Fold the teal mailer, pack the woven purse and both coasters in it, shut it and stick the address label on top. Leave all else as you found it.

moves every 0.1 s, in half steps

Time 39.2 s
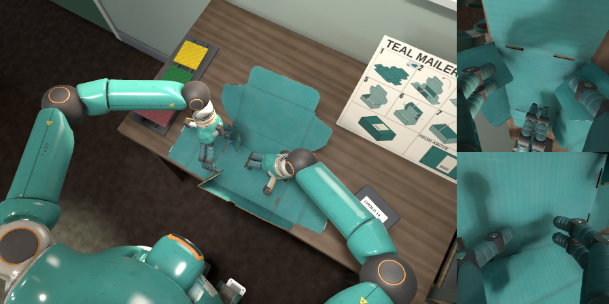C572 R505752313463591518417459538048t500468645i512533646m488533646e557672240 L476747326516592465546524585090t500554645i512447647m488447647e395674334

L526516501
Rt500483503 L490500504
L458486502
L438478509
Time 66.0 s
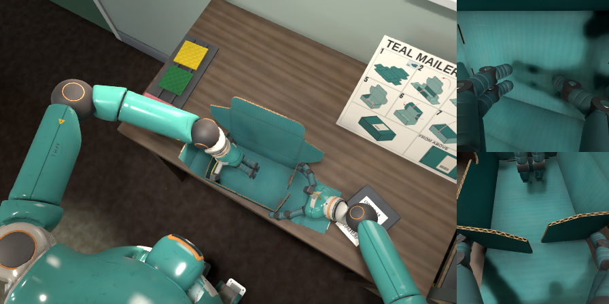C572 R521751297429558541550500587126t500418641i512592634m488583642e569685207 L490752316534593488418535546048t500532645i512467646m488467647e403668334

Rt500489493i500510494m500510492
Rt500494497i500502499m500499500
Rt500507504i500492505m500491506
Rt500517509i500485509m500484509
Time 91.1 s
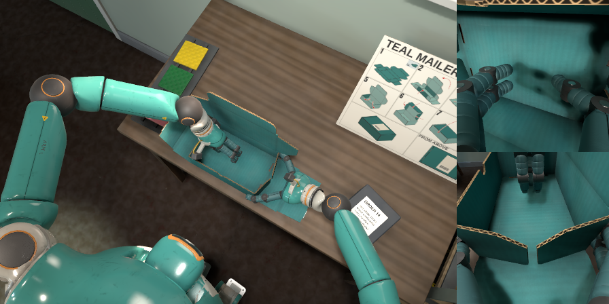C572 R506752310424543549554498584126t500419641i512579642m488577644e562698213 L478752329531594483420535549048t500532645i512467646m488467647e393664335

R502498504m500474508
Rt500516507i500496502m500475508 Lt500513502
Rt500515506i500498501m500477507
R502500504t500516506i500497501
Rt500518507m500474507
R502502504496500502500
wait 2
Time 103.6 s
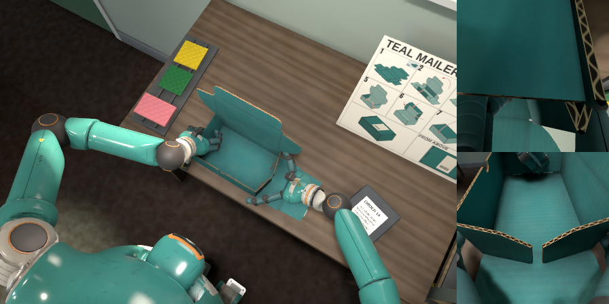C572 R506752310424543549554500584126t500409635i512590636m488589636e562698214 L466750343531578554414499551017t500518644i512482646m488486645e376695327

R514492493491498486500
R522488491487498479500
R529488487483496475500
R531484485481496473500
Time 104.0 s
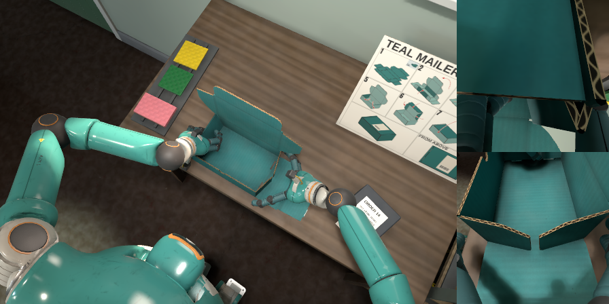C572 R510751308429555544553500585126t500409635i512590636m488589636e566687216 L466750343531578554414499551017t500518644i512482646m488486645e376695327

R529476483483498473500
R527468483487498477500t500504503i500494504m500496503e512422508
R525458481491498484500t500510507i500488508m500490507e510430500
R521450481493498488500t500510507i500488508m500490507
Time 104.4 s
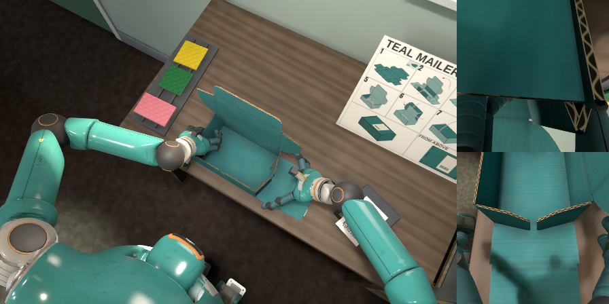C572 R517744304441573535551500586126t500413638i512585640m488586639e569670218 L466750343531578554414499551017t500518644i512482646m488486645e376695327

R515452479496496490500t500510507i500488507m500490507 Lt500481492m500518491
R507452482504490490500t500510505i500488504m500490505
R495456484512484491500t500510503i500488502m500489503
R485456487516480493500t500508501i500488500m500489501
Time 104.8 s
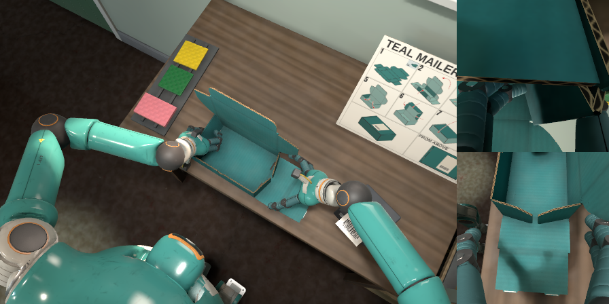C572 R519735300445577533547495588126t500425645i512571647m488575646e571662213 L466751343531578554414499551016t500518644i512483646m488486644e376695327

R480462493518478493500t500505500i500488500m500487500
R476470501518478493500t500504500i500489500m500488500 Lt500480492i500519493
R469480513518478493500t500509500i500488500m500488500
R465490525518478491500t500510500i500488500m500488500e493500526
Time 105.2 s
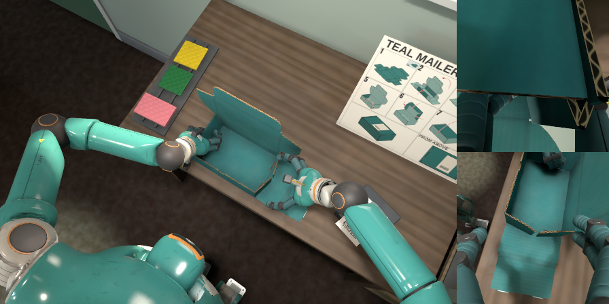C572 R515727299444575535531480593108t500433646i512557647m488559646e571660213 L466751343531578554414499551015t500517644i512484645m488487644e376695327

R463492528518480493500t500510500i500488500m500488500e491502532
R463492530520480493500t500508500i500488500m500488500
R463494528520478493500t500508500i500488500m500488500
R463492528518478491500t500509500i500488500m500488500
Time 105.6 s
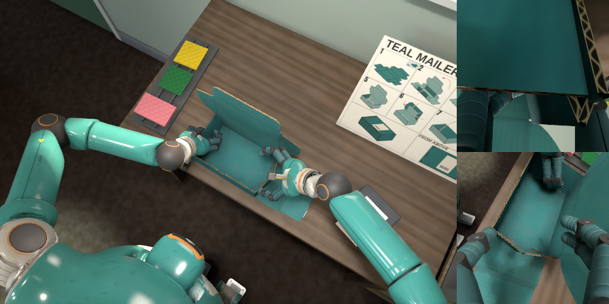C572 R505725306442573537512463592078t500446646i512540647m488542646e569662220 L466751343531579554414499551015t500517644i512484646m488487644e376695327

R463492530518480491500t500510500i500488500m500488500
R463492530518480493500t500510500i500488500m500488500
R463494528518478493500t500510500i500488500m500488500
R465496529518478493500t500510500i500488500m500488500e485506533
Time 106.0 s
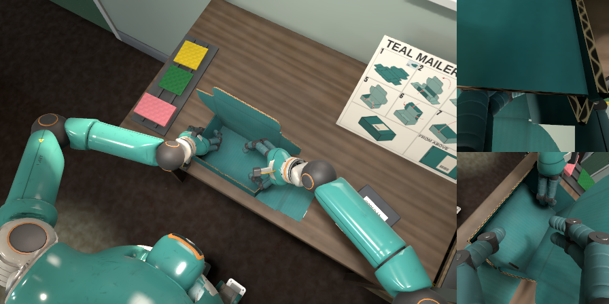C572 R497724313440571537494450587052t500458646i512526647m488528647e566665227 L466751343531579554414499551015t500517644i512484646m488487644e376695327

R463496530520480491500t500512500i500495500m500490500e483506533
R463498530520480491500t500512500i500496500m500495500e483514533
R465502531518478493500t500513500i500498500m500496500e481518533
R467506533518480493500t500510500i500499500m500499500
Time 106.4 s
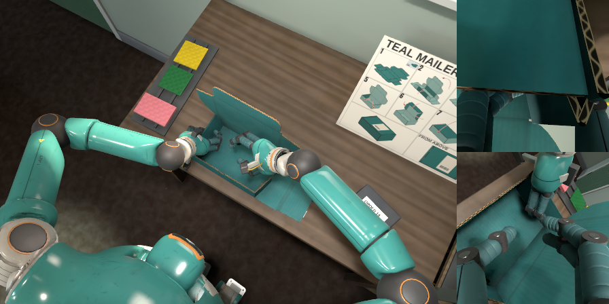C572 R490723319439570537479440577032t500470646i512520647m488520647e562667235 L466751343531579554414499551015t500517644i512484646m488487644e376695327

R465502533520480491500t500508497i500493498m500493498
R465506531520478491500t500505500i500499500m500499500
R465506531518478493500t500507498i500495499m500496499
R467506533518480493500t500499501i500502501m500502501
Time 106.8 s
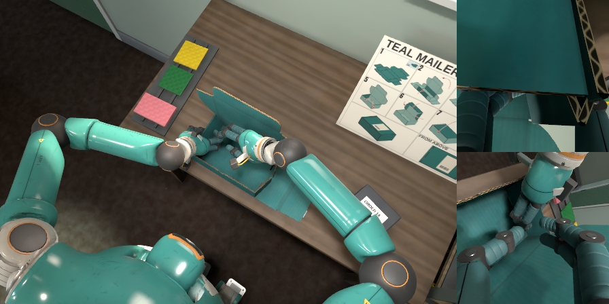C572 R481724326436567537462431561018t500481645i512516646m488516646e556672242 L466750343531579554414499551015t500517644i512484646m488487644e376695327

R467504533520480491500t500500501
R465504533520480491500
R465504533518480493500e467514533
R465506533518480493500i500501500e465512533
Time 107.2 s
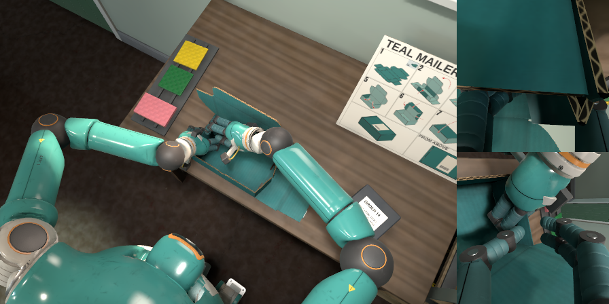C572 R474725333434566536451426546019t500481646i512517647m488517647e549676249 L466750343531579554414499551015t500517644i512484646m488487644e376695327

R465504533520480491500
R465504533520478491500 Li500519492m500518492
R465506533518478491500
R469504529516482493500
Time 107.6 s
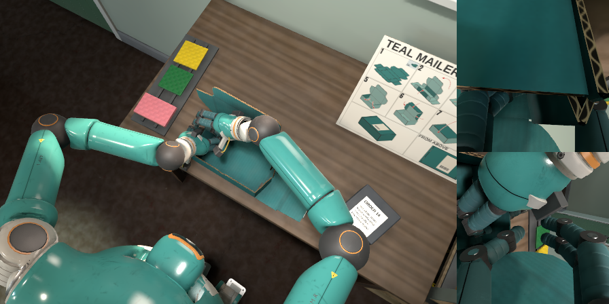C572 R465727341432565534439424523019t500481646i512518647m488517647e540680255 L466751343531579554414499551015t500517644i512484646m488487644e376695327

R483502515
hold
R502500498502500500500
hold
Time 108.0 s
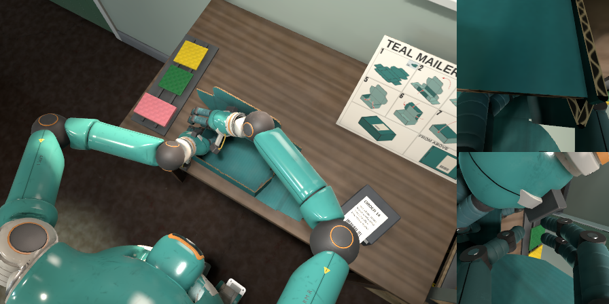C572 R463727343432564534437424517019t500481646i512518647m488517647e538681257 L466750343531578554414499551015t500517644i512484646m488487644e376695327

hold
hold
hold
R500498502
hold
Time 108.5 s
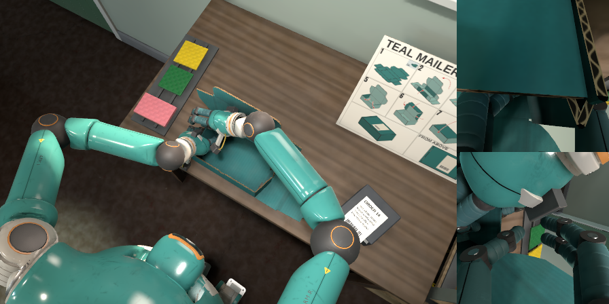C572 R463727343432564535437424517019t500481646i512518647m488517647e538681257 L466751343531578554414499551015t500517644i512484646m488487644e376695327

hold
R498514508500504500500
R497526516500506500500 Lt500486495i500515494m500514494
R497530514500506500500 Lt500489497i500512495m500512495
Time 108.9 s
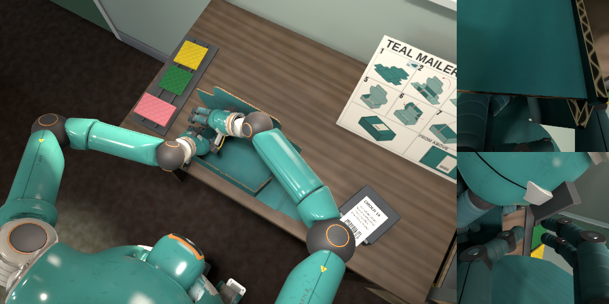C572 R463730345433564536438424518019t500481646i512518647m488517647e536682258 L466751343531579554414499551015t500518645i512484646m488487644e376695327

R498526508 Lt500491498i500510496m500510496
R502524502 Lt500492497i500508496m500508496e498512494
R504520500 Lt500492497i500507497m500507497
R504518498t500499500 L500502500t500493497i500506497m500506497e496516492
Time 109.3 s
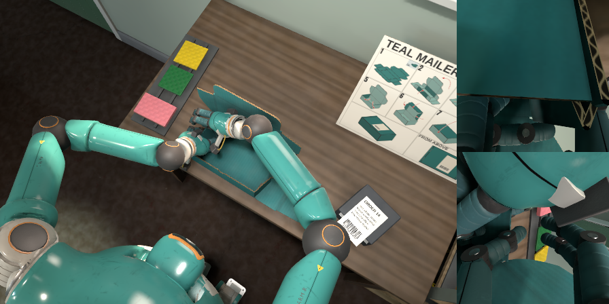C572 R463735346433564537438424519016t500484645i512518647m488517647e534686258 L466751343531579554414499551016t500519645i512484645m488488644e375697326

R506518496 Li500506498m500505498e496518490
R506520494t500495501 Lt500492498m500506498
R506520496t500492502 L500498500e496514492
R506520496t500489503 L500500500e496520490
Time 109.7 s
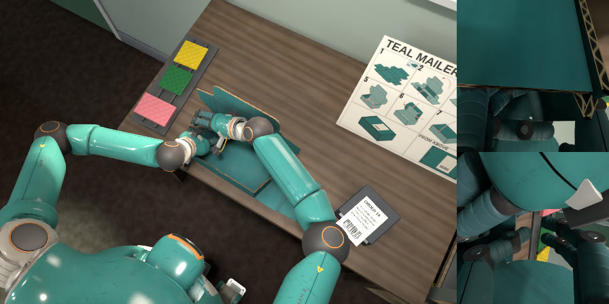C572 R463736345433564538438424518010t500490642i512518647m488517647e534687257 L466751343531579554414499551016t500519646i512484645m488488644e375700324

R504520496t500486504 Le498518492
Rt500484505
R504518496t500481506 L500500502
Rt500478507
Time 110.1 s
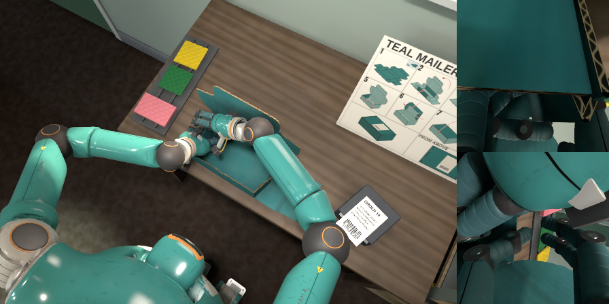C572 R464737345433564538438424518009t500491641i512518647m488517647e534687257 L466751343531579554414499552016t500519646i512484645m488488644e374703323

Rt500476507
Rt500474507
Rt500473507
R504520496t500471507
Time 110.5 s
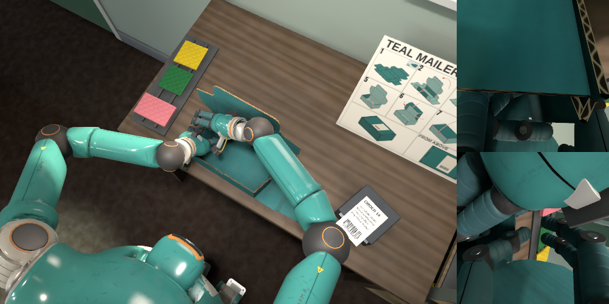C572 R463736345433564538438424518012t500489642i512518647m488517647e534687257 L466751343531579554414499551015t500518646i512485645m488488644e374703323

Rt500470507
Rt500469507
Rt500468506 L502498502i500504499m500505498
Rt500467506
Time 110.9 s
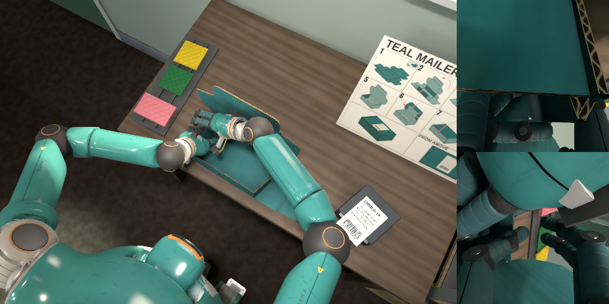C572 R463735345433563538438424518014t500487644i512518647m488517647e535687257 L466751343531579554414499551014t500518646i512486645m488488644e374702323

Rt500466505 Li500504499m500506498
Rt500465505 L502496502
Rt500465504 Li500504499
Rt500465504 Lt500492498
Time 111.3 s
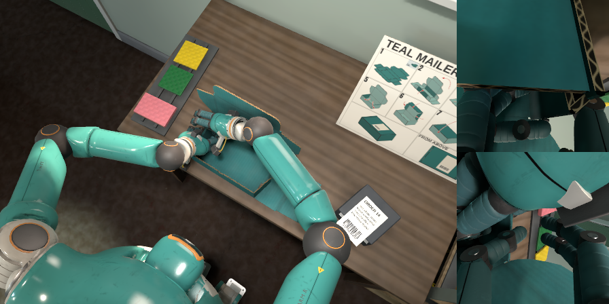C572 R463735345433564538438424518017t500484645i512518647m488517647e535687257 L466751343531579554414499551011t500517646i512489645m488491644e374702323

R506532496 Lt500492497i500502500
R506538498 Lt500491497i500502500m500500501
R506542498 Lm500501501
R506544498 Li500502500
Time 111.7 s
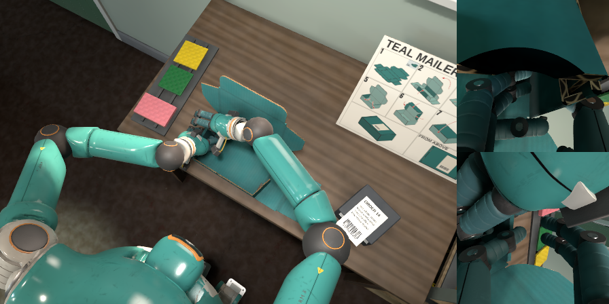C572 R463736345433564538438424518017t500484644i512518647m488517647e535687257 L466751343531579554414498551008t500516646i512491644m488492644e374702323

R506542498496500500500 L504498500500500498500m500502500
hold
Rt500464505
L506498500500500500500
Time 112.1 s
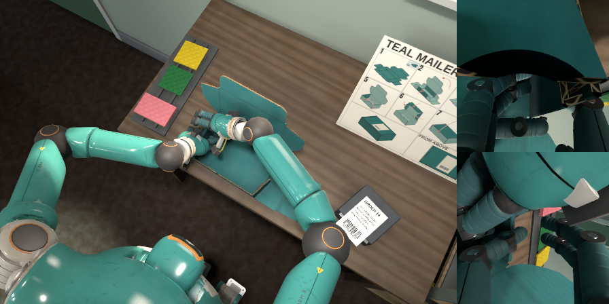C572 R463736345433564538438424519016t500485643i512518647m488517647e534687257 L466751343531578554414499551007t500516646i512492645m488492644e374702323

hold
Rt500463505
hold
R506542496
R508544496t500462505 Lm500502499
hold
R508544496t500461505
Rt500460505
hold
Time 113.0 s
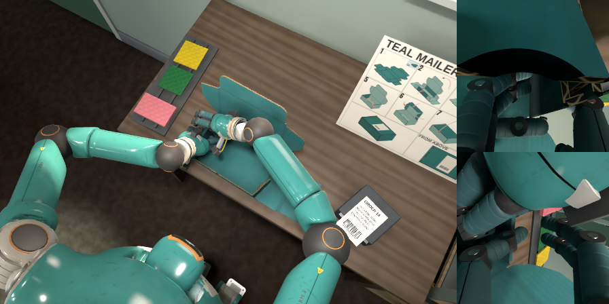C572 R464736345433564538438424519015t500485643i512518647m488517647e535687257 L466751343531578554414498551007t500516646i512492645m488492644e374703323

Rt500459505
hold
Lm500503499
R506534496e496508498 Lt500484493i500506497m500508496
R504520498 L504494502t500476488i500512494m500514493
R500506500 Lt500475487i500513494m500515493
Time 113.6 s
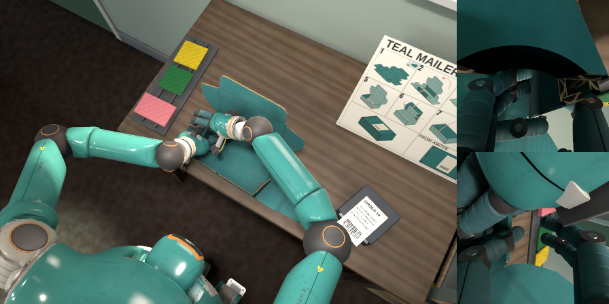C572 R463735345433564538438424519020t500481645i512518647m488517647e535685257 L466751343531578554414499551005t500515645i512493644m488493644e374702323

R502498500 Lt500475487i500513494m500516492
R502490502t500469501 Lm500517492
R502484502t500477500 Li500514494m500518491
R502486502t500486500 L498494502
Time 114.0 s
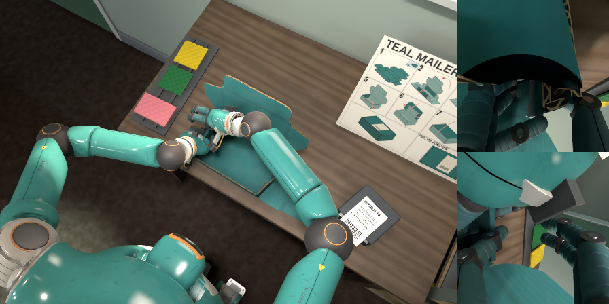C572 R462730346433564537438424519042t500458649i512518647m488517647e535682258 L467750343532578554414499552004t500513645i512493644m488492644e375702323

Rt500495500 Lt500478488
R506504498t500502500
Rt500507500
Rt500510499
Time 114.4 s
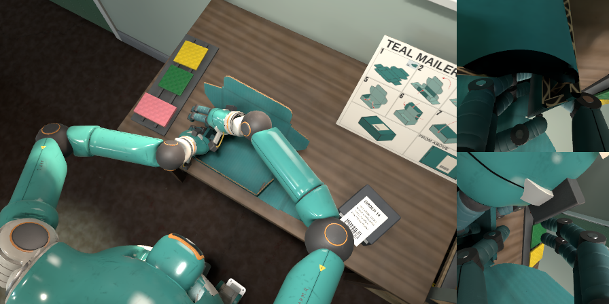C572 R463729346433564537438424519038t500462649i512518647m488517647e535682258 L467749344531578554414499551004t500513645i512493644m488492644e375702323

Rt500512498
Rt500515498
Rt500512498
Rt500508498 Lm500519490
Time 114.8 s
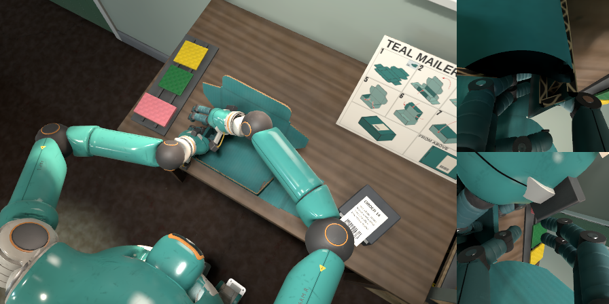C572 R463729346433564537438424519024t500477647i512518647m488517647e535682258 L466750344531578554414499551004t500513645i512493644m488492644e374702323

hold
L498502498
Rt500501500
L500502500
L500502500
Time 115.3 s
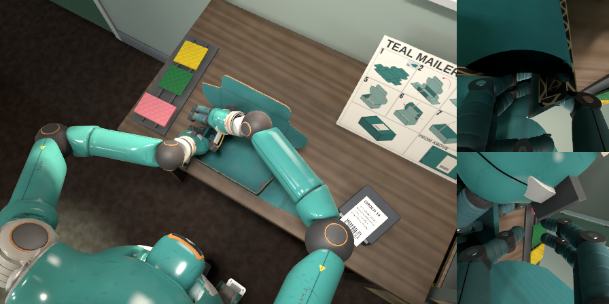C572 R463729346433564537438424519020t500481646i512518647m488517647e535682258 L466750344531578554414499551003t500513645i512493644m488492644e374702323

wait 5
L498504498
Li500513494m500520489
hold
hold
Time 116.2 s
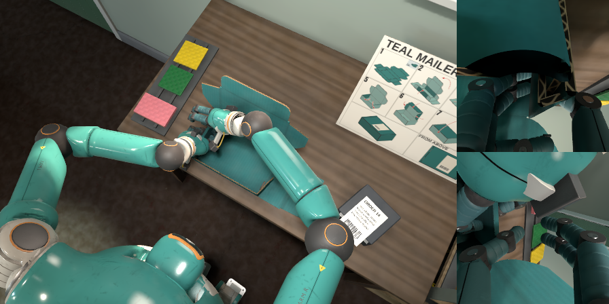C572 R463729346433564537438424519020t500481646i512518647m488517647e535682258 L466750343531578554414499551003t500513645i512493644m488493644e374702323

R500514500500496500500 Lt500480490i500511495m500517491
R500524498500494500500 Lt500484493i500508497m500514493
R502524498 Lt500487494i500505498m500512494
R504520500 Lt500489496i500504499m500511495
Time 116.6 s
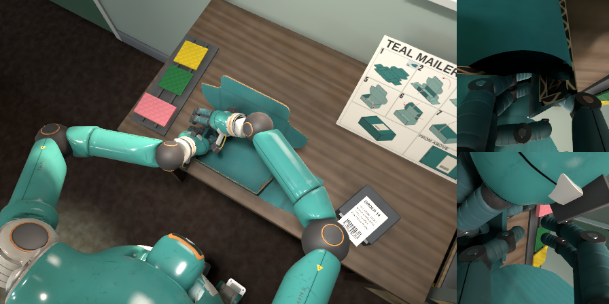C572 R463734346432564535437424518020t500481646i512518647m488517647e534685258 L466750343531578554414499551004t500514645i512492644m488492644e374702323

R504518498 L500502500t500491496i500503499m500510495
R504518496
R506518496 L500502500t500492497i500502500m500509496
R506520496t500496501
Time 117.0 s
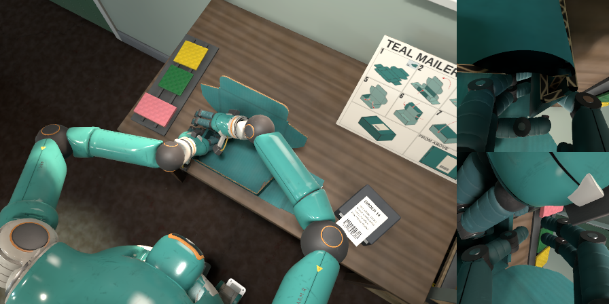C572 R464736345432564535437424517014t500487644i512518647m488517647e534687257 L466751343531578554414499551005t500514646i512492645m488492644e374702323

R504518496t500494502 Lt500493497m500508497
R504518496t500491503 L500500502
Rt500488504 Li500502499m500508497
R502516496t500486504 Lt500494497
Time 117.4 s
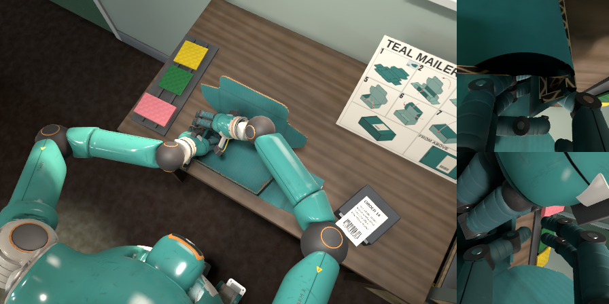C572 R464737345432564536437424517011t500489643i512518647m488517647e534688257 L466751343531578554414499551006t500514646i512492645m488492645e374702323

Rt500484504 Lt500494498m500507497
Rt500482505
Rt500481505
Rt500480505
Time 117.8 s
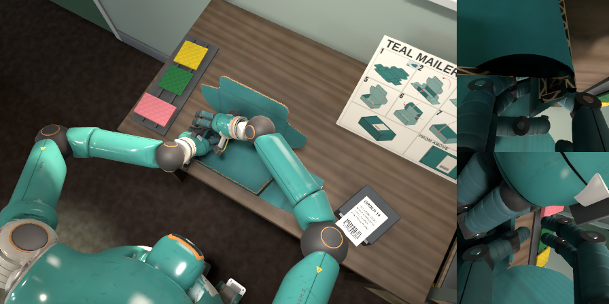C572 R464737345432564536437424517013t500488643i512518647m488517647e534688257 L466751343531578554414499551006t500514646i512492645m488492645e374703323

Rt500478505
R504524496t500477505
R504532496t500477505
R504536496t500475505
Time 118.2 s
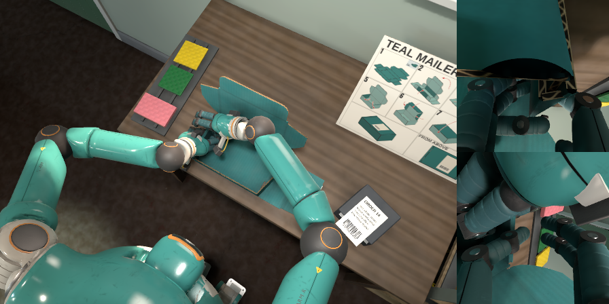C572 R464737345432564536438424517013t500487643i512518647m488517647e533688257 L466751343531578554414499551006t500514646i512491645m488492645e374703323

R504536496t500474506 L502500502
Rt500471506 Lt500493498m500508497
Rt500469507
Rt500468507
Rt500466507
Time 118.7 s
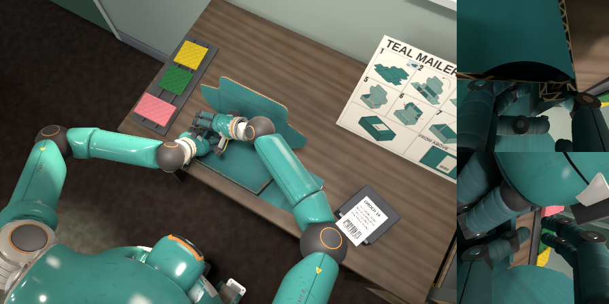C572 R464737345432564536437424517013t500488643i512518647m488517647e533688257 L466751343531578554414499551006t500514646i512491645m488492645e374703323

Rt500465506
Rt500464506
Rt500462506
Rt500461506
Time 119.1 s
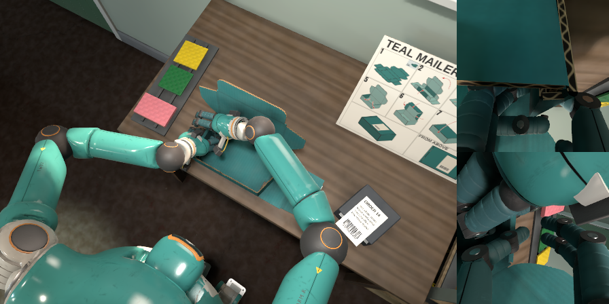C572 R464737345432564536437424517014t500487643i512518647m488517647e533688257 L466751343531578554414499551006t500514646i512491645m488492645e374703323

R504528496t500460505e500506498 Lt500490496i500505499m500511495
R504514496t500459505 Lt500489495m500512494
R508500492t500460504 Lt500488495i500506498
R516490489496500498500 Lm500513494
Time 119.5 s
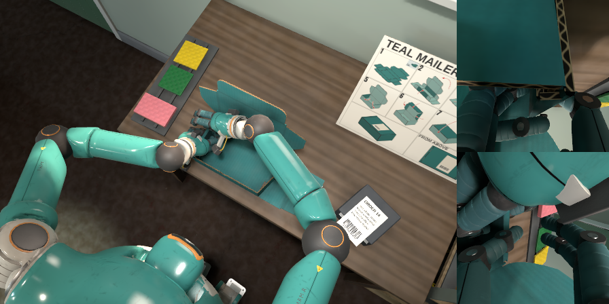C572 R463734345432564536437424517025t500476647i512518647m488517647e535685257 L466751343531578554414499551005t500513645i512491646m488491645e374703323

R533486475494502496500t500462498i500507500m500508500 L496498506t500490496i500507497
R554482458492504492500t500461494i500516500m500516500 L488498511i500508497m500515493
R570480443489506486500t500459491i500523500m500523500 L473500523t500491496m500512496
R581478435485506483500t500465491i500524500m500524500e568438457 L469504527t500492496
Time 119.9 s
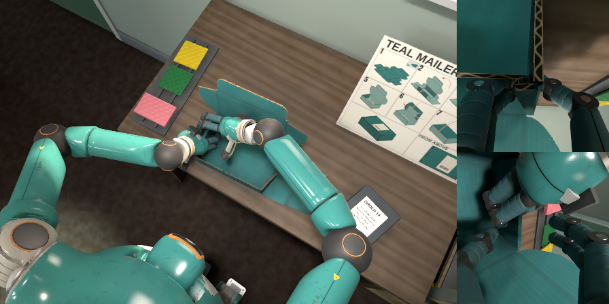C572 R473730337437569535434428522076t500439645i512532647m488531647e545679252 L465750344531578554414499551005t500510644i512488647m488489647e373702323

R565472441487504485500t500504500 L482504509t500489495i500509496m500509497e478506489
R565476441487504485500t500519504 L488504505e487516485
R565484441487506485500t500521504 L494504502e494514490
R569496441489506488500
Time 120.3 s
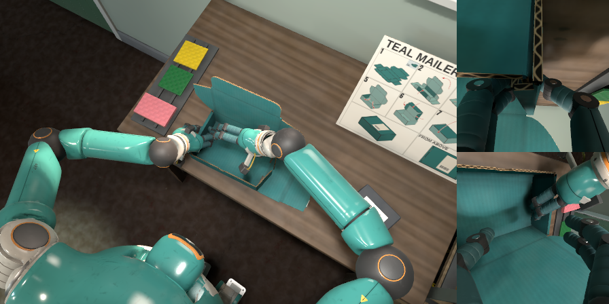C572 R488724324446579531427439531085t500445645i512548647m488547647e556667242 L462750346531578554414499551005t500509644i512487647m488488647e369703321

R568502443489504488500
R568506443487504487500
R568510445489506486500
R570512445489506486500e526476453
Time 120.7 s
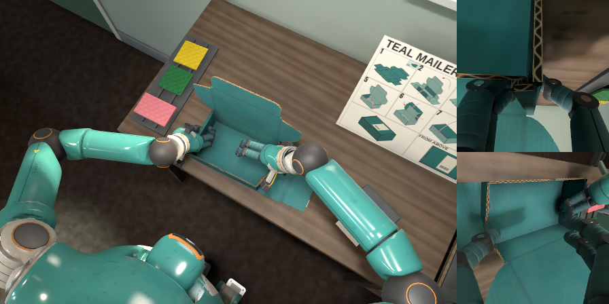C572 R504725312456586526423449539081t500450645i512548647m488548647e564662231 L462750346531578554414499551005t500509644i512487647m488488647e369704321

R574514449489504488500e522476457
R576518457489504488500
R580522461487506485500
R580522463489506486500
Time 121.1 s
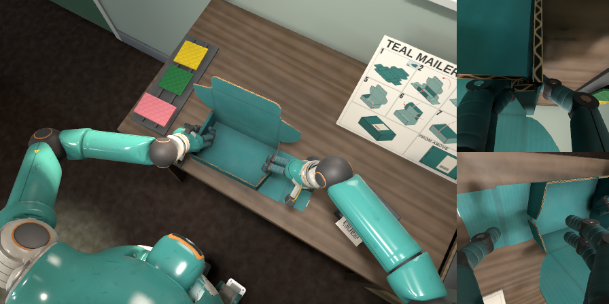C572 R521729301466592520420461546081t500450645i512548647m488548647e568658222 L462750346531578554414499551005t500509644i512487647m488488647e369704321

R561516473490504490500
R529508487
hold
hold
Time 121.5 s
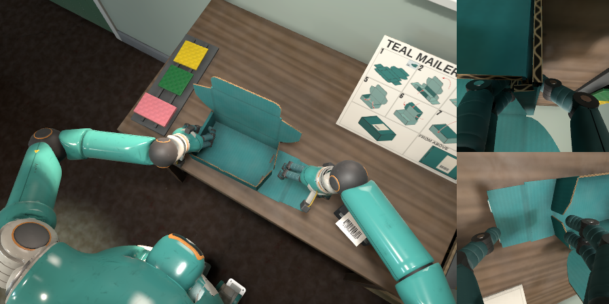C572 R529731298471594517419466549081t500450645i512548647m488548647e569658219 L462750346531578554414499551005t500509644i512487647m488488647e369704321

R498502500
hold
R502508500 Lt500494497i500505498m500505498
R504522500 Lt500499500i500500501m500501500
